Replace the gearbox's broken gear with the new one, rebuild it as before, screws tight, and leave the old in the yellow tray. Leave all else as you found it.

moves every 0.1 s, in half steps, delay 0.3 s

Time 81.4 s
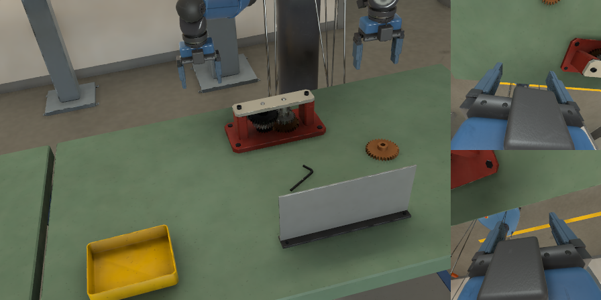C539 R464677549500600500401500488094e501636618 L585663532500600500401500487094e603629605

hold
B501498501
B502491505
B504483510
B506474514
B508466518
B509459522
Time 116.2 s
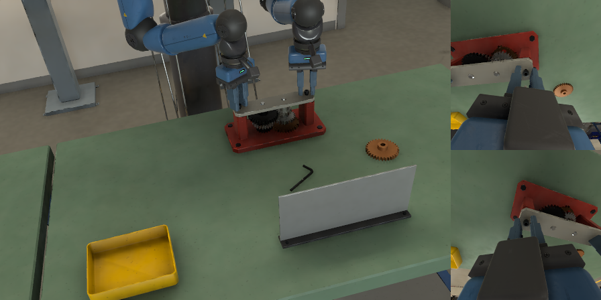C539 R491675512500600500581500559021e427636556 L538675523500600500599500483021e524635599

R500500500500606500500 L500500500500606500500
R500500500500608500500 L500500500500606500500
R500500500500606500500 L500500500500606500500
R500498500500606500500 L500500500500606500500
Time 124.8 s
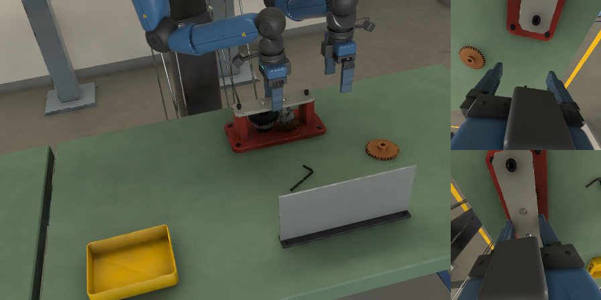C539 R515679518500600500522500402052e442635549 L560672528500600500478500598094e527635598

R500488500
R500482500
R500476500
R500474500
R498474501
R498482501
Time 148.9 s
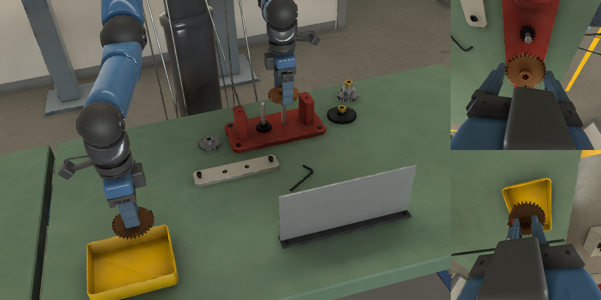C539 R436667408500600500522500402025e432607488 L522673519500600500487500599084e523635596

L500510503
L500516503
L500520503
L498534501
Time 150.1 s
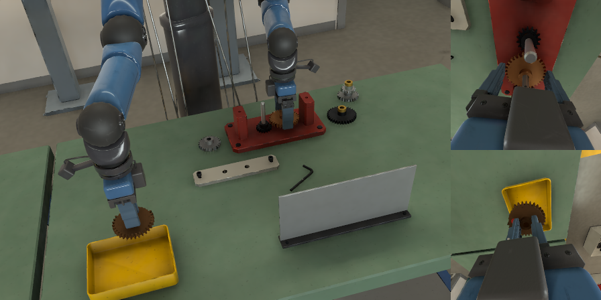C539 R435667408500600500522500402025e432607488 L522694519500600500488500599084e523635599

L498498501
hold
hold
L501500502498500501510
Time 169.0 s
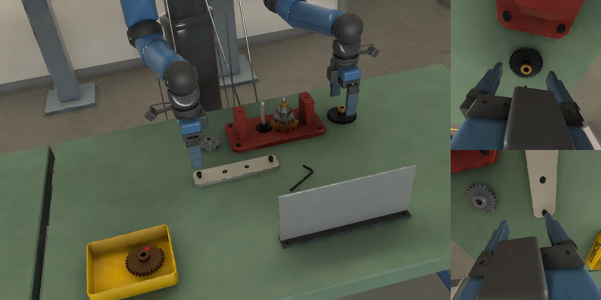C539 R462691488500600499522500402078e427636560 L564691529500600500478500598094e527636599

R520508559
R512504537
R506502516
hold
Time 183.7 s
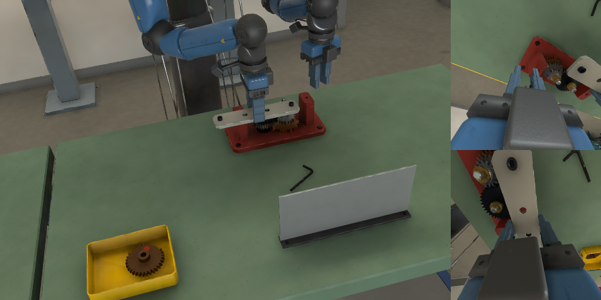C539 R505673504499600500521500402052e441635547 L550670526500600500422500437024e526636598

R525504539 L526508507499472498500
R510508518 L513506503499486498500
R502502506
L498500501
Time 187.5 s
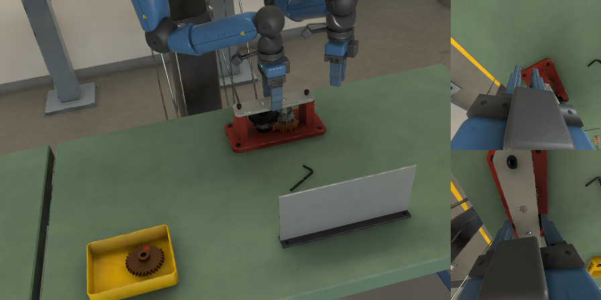C539 R514676518500600500522500402063e442635549 L560672528500600500451500413024e528636597

R408494480500522500473 L433492485500522500500
R421508482500518500500 L425494484500526500500
R446516488498512501500 L429500486500524500500
R475522495 L450510489498518501500
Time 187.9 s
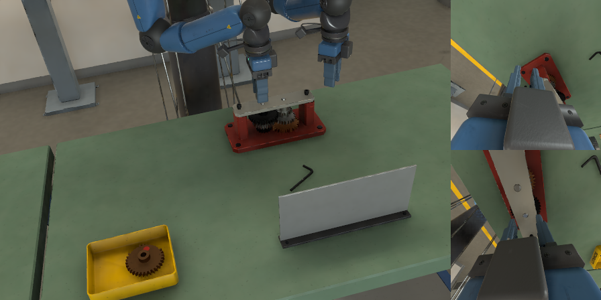C539 R501670514501600500511500401027e432636553 L552671526500600500443500418024e526636598

R494522499 L472518494498510501500
R503512500501500502500 L490520498
L497518500
hold
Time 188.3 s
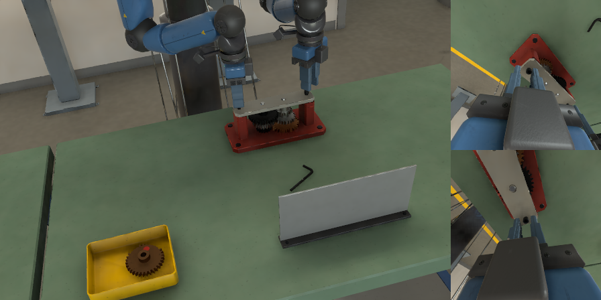C539 R490674512501600500503500400022e427636556 L538672523501600500431500428024e524636599

L500502500
R498500501500500500485 L500500500500500500483
hold
R500500500
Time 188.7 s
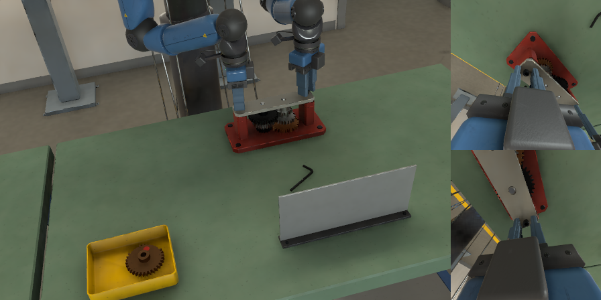C539 R491675512500600500503500400022e427636556 L538675523500600500431500428024e524636600

hold
hold
hold
R500500500500502500500 L500498500500502500500
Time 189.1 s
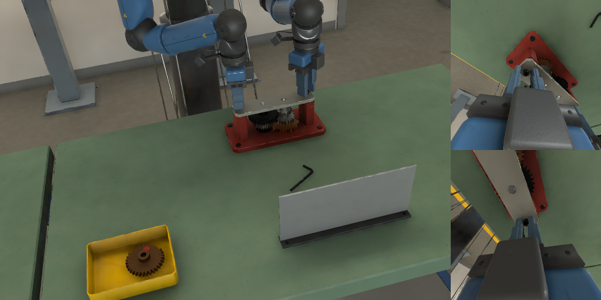C539 R491675512500600500503500400012e427636556 L538675523500600500431500428015e524636600

R500500500500532500500 L500498500500532500500
R500500500500574500500 L500498500500574500500
R500500500500596500500 L500498500500596500500
R500500500500602500500 L500498500500602500500
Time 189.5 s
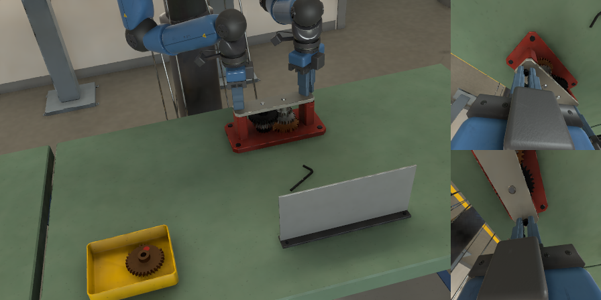C539 R491675512500600500499500400011e427636556 L538675523500600500428500431012e524636600

R500500500500604500500 L500498500502604499500
R500500500500604500500 L500498500502604499500
R500500500500602500500 L500498500500604500500
R499500498500602500500 L500498500500602500500
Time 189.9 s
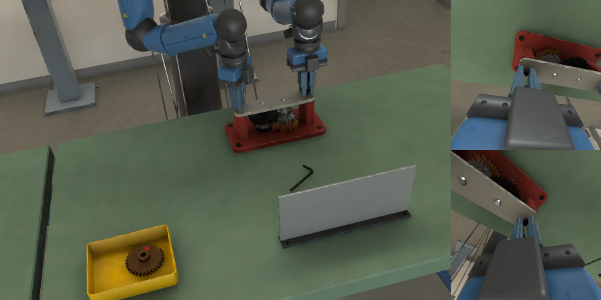C539 R491675512500600500433500425011e427636556 L538675523500600499400500496012e524636600

R499500498500604500500 L498498501500602500500
R499500498500604500500 L498498501500604500500
R499500498500604500500 L498498501500604500500
R499500498500604500500 L498498501500604500500
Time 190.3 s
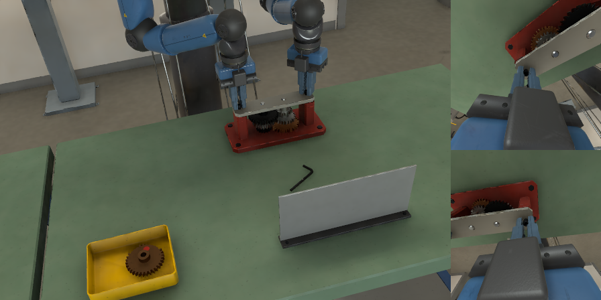C539 R491675512500600500400501494011e427636556 L538675523500600500426500568012e524636599

R499500498500604500500 L498498501500604500500
R499500498498604501500 L498498501500604500500
R499500498498604501500 L497498503500604500500
R497500500500604500500 L497498503500604500500
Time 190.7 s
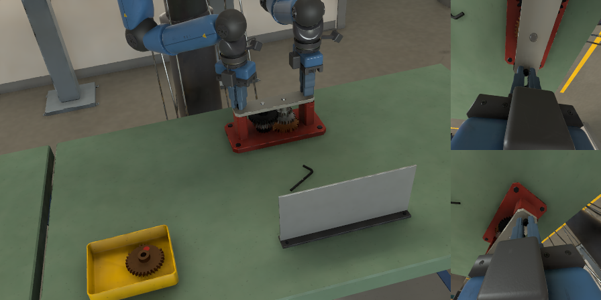C539 R491675512501600500426500567011e427636556 L538675523500600500497500600012e524636599

R497500500500604500500 L497498503500604500500
R497500500500602500510 L497498503500602500510
R497500500500572500500 L498498504500572500509
R497500500500530500500 L498498504500530500500
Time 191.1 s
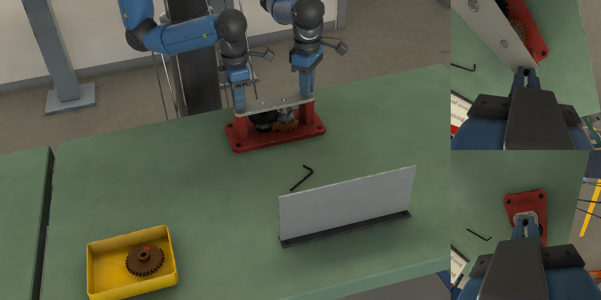C539 R491675512501600500496500600011e427636556 L538675523500600500569500573012e524636599

hold
hold
L500500500
hold
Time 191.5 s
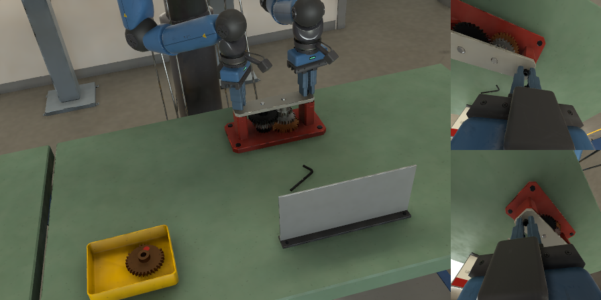C539 R491675512501600500538500593015e427636556 L538675523500600500593500538022e524636600

hold
hold
R501498502
hold
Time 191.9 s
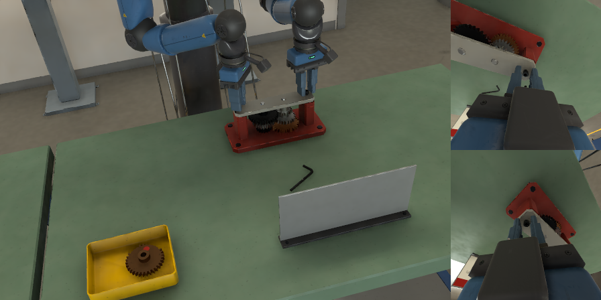C539 R491675512501600500537500593021e427636556 L538675523500600500593500538021e524636600

hold
hold
R500500500500486500500 L500500500500484500500
R500500500500464500500 L502500499502464499500
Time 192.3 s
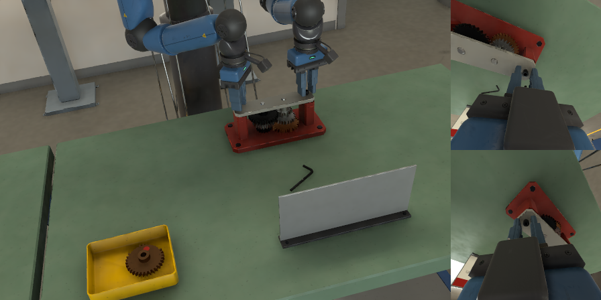C539 R491675512501600500537500593021e427636556 L538675523500600500592500538021e524636600

R500500500500434500500 L502500499502434499500
R500500500500408500500 L500498500500408500500
R500500500500396500500 L498498501500396500500
R498500501500394500500 L498500501500394500500
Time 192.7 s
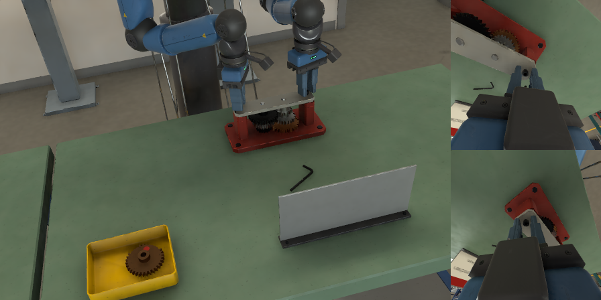C539 R491675512501600500510500600021e427636556 L538675523500600500578499562021e524636599

R498498501500392500500 L500500500499394498500
R500498500498392501500 L500500500500392500500
R500500500498394501500 L500500500500392500500
R500500500500394500500 L500500500500392500500
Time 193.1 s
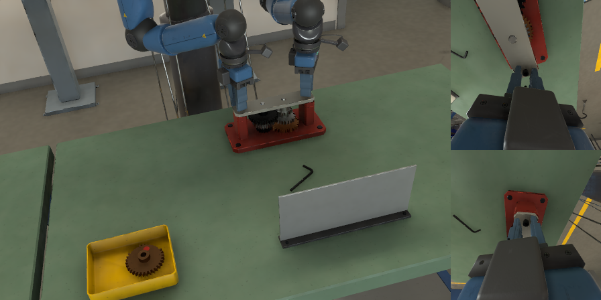C539 R491675512500600500435500576021e427636556 L538675523501600500510500600021e524636599

R500500500500392500500 L500500500500394500500
R500500500500392500500 L500498500500394500500
R500500500500394500500 L500498500500392500500
R500498500500394500500 L500500500500392500500
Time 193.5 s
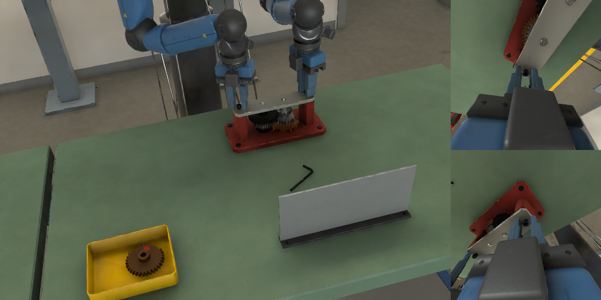C539 R491675512500600500400500505021e427636556 L538675523500600500434500575021e524636599

R500498500500392500500 L500500500500394500500
R500500500500392500500 L500500500500394500500
R500500500500392500500 L500500500500392500500
R500500500500392500500 L500500500499392498500
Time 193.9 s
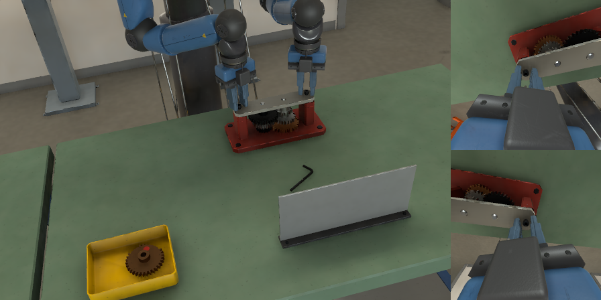C539 R491675512501600500428500431021e427636556 L538675523500600500400500503021e524636599

R500500500498394501500 L500498500499392498500
R498500501498394501500 L498498501500394500500
R498500501500394500500 L500500500498394501500
R500500500500392500500 L500500500498392501500
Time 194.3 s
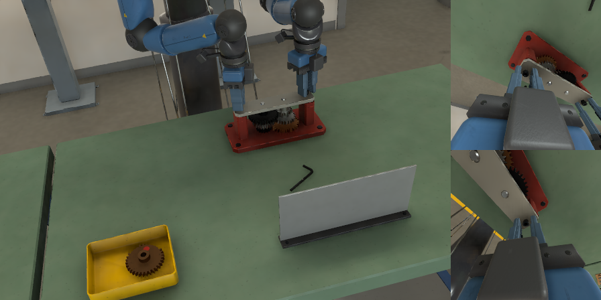C539 R491675512500600500501500400021e427636556 L538675523501600500430501429021e524636599

R500498500500392500500 L501500502500392500500
R500498500500394500500 L500500500500394500500
R500500500500394500500 L500500500500394500500
R500500500500392500500 L498498501500392500500
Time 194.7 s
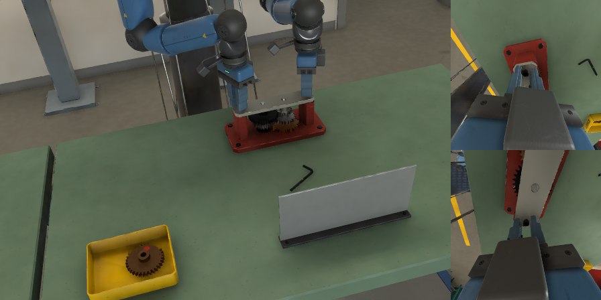C539 R491675512500600500574500433021e427636556 L538675523500600500503500400021e524636599

R500500500500392500500 L498498501500392500500
R500500500500394500500 L500500500500394500500
R500500500500394500500 L500500500500394500500
R500498500500400500500 L500500500500400500500
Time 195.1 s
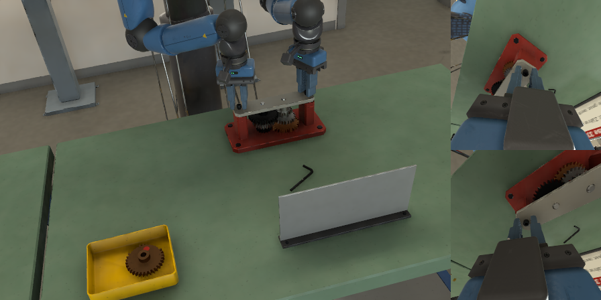C539 R491675512500600500600500508021e427636556 L538675523500600500575500434021e524636599

R500498500500438500500 L500500500500438500500
L500500500499478498500
hold
R498500501500500500485 L500500500500500500486
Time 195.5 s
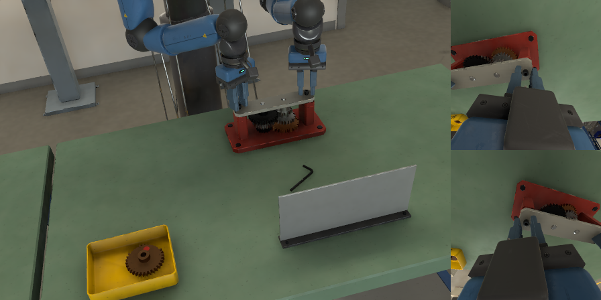C539 R491675512500600500573500568021e427636556 L538675523500600500600500495021e524636599

hold
R500500500
hold
hold
hold
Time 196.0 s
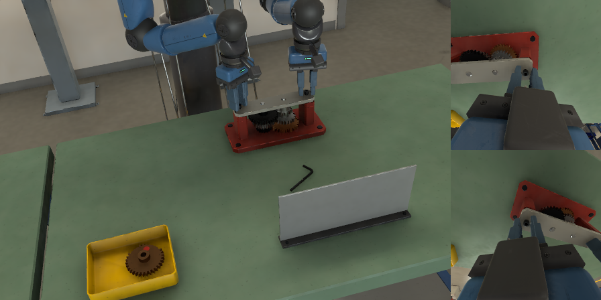C539 R491675512500600500572500569021e427636556 L538675523500600500600500497013e524636599

R500500500500508500500 L500498500500508500500
R500500500500544500500 L500498500500544500500
R500500500500582500500 L500498500500582500500
R500500500500598500500 L500498500500598500500
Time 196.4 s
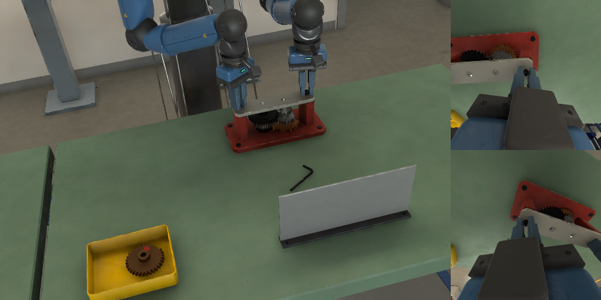C539 R491675512500600500573500568012e427636556 L538675523500600500600500496012e524636599

R499500498500600500500 L501498502500602500500
R499500498500602500500 L501498502500602500500
R499500498500602500500 L501498502500602500500
R499500498498602501500 L501498502502602499500
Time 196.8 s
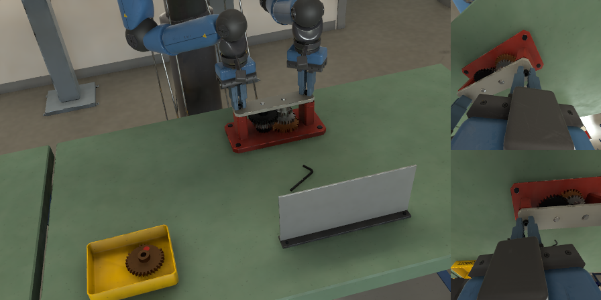C539 R491675512500600500599500514012e427636556 L538675523500600500580500439012e524636599

R499500498498604501500 L500498500502602499500
R499500498500604500500 L500498500500602500500
R499500498500602500500 L500498500500602500500
R499500498500602500500 L500498500502602499500
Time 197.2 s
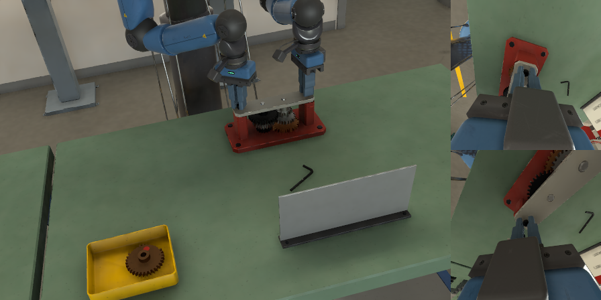C539 R491675512500600500581500441012e427636556 L538675523500600500514500401012e524636599

R497500500500602500500 L500498500502604499500
R497500500501602502500 L500498500500604500500
R497500500501602502500 L500498500500602500500
R497500500500602500500 L500498500500602500500
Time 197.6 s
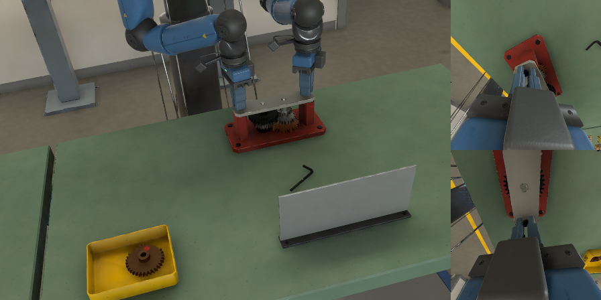C539 R491675512501600500515500401012e427636556 L538675523500600500440500420012e524636599

R498500501500604500500 L500498500500602500500
R498500501501604502500 L500498500500602500500
R498500501501602502500 L500498500500602500500
R498500501500602500500 L500498500500602500500
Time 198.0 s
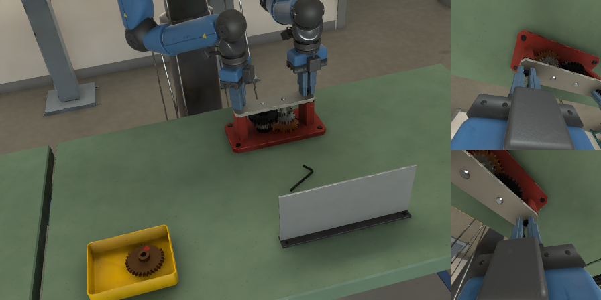C539 R491675512501600500441500419012e427636556 L538675523500600500401500485012e524636599

R498500501500602500500 L500498500500604500500
R498500501500602500500 L500498500500604500500
R498500501500602500500 L500498500500602500500
R498500501500602500500 L500498500500602500500
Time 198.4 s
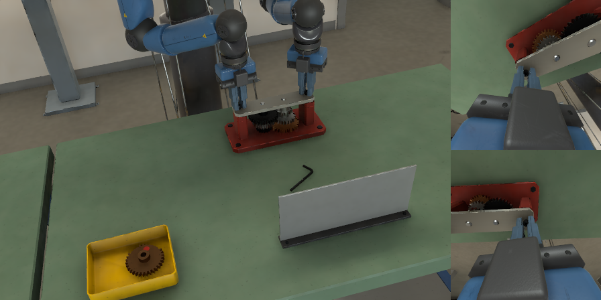C539 R491675512500600500401500484012e427636556 L538675523500600500419500559012e524636599

R498500501500602500500 L500498500500602500500
R500500500500602500500 L500498500500602500500
R500500500502602499500 L500498500500602500500
R500500500502604499500 L500498500500602500500
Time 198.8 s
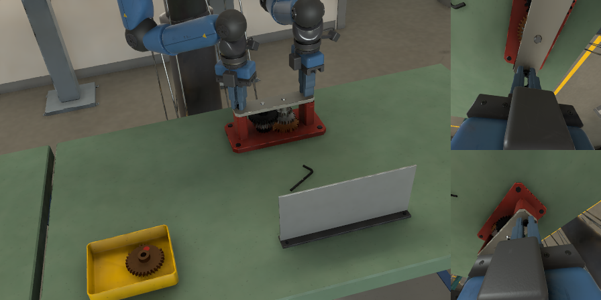C539 R491675512500600500418500558012e427636556 L538675523500600500485500599012e524636599

R500500500500604500500 L500498500500602500500
R500500500500602500500 L500498500500604500500
R500500500500594500510 L500498500500596500510
R500500500500558500509 L500498500500558500509
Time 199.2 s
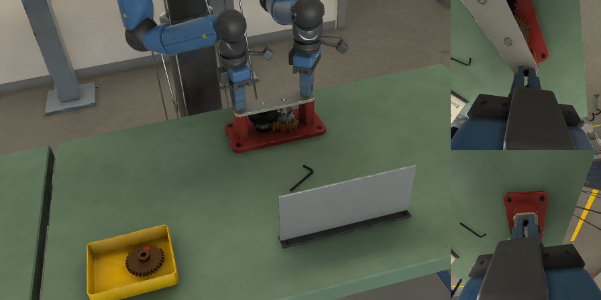C539 R491675512500600500483500599012e427636556 L538676523500600500558500581012e524636599

R500500500500520500500 L500498500500520500500
R500500500500504500500
hold
hold
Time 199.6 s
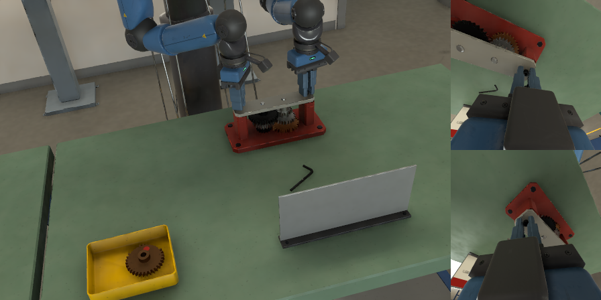C539 R491675512500600500537500593012e427636556 L538676523500600500592500538012e524636599

hold
hold
R500498500500484500500 L500500503500484500500
R500498500500464500500 L500502503500464500500
R500500500500434500500 L501500502500434500500
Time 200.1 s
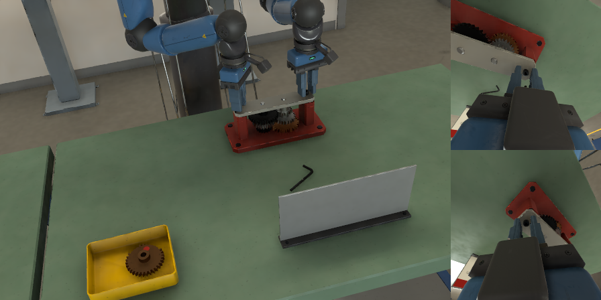C539 R491675512500600500538500593021e427636556 L538675523500600500593500538021e524636599

R500500500500406500500 L500500500500408500500
R500500500500396500500 L500500500500396500500
R500500500500394500500 L500500500500394500500
R498498501500392500500 L500500500500392500500
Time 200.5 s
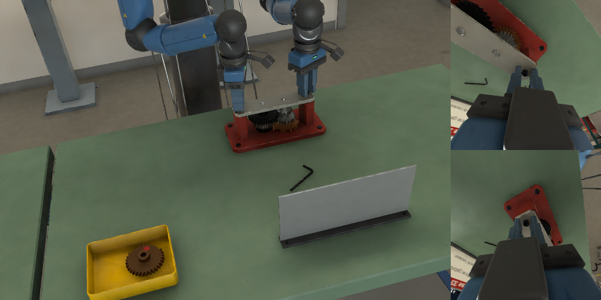C539 R491675512500600500491500600021e427636556 L538676523500600500565500576021e524636599

R498498501500392500500 L498498501500392500500
R500500500500394500500 L498498501500394500500
R500500500500394500500 L500500500500394500500
R500500500500392500500 L500500500500392500500
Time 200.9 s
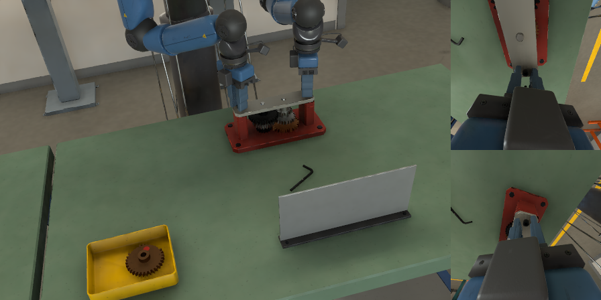C539 R491675512500600500421500561021e427636556 L538676523500600500489500599021e524636599

R500500500500392500500 L500500500500392500500
R500500500500394500500 L500500500500394500500
R500498500500394500500 L500500500500394500500
R500498500500392500500 L500498500500392500500
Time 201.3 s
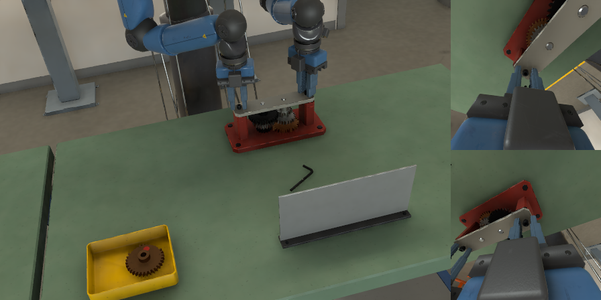C539 R491675512500600500401500485021e427636556 L538676523500600500420500560021e524636600

R500500500500392500500 L500498500500392500500
R500500500500392500500 L500500500500392500500
R500500500500392500500 L500500500500392500500
R498500501500394500500 L500500500500394500500
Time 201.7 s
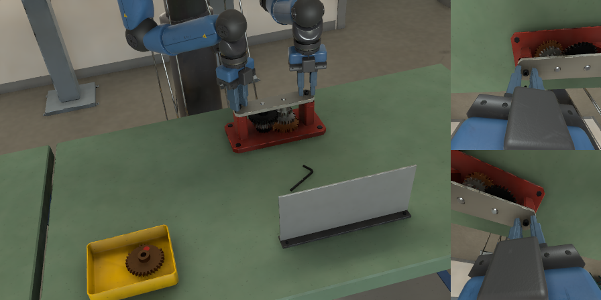C539 R491675512500600500444500417021e427636556 L538675523500600500401500483021e524636599

R498500501500394500500 L500500500500394500500
R501500502500392500500 L500500500500392500500
R501500502500392500500 L500498500500392500500
R500498500499394498500 L500498500500394500500
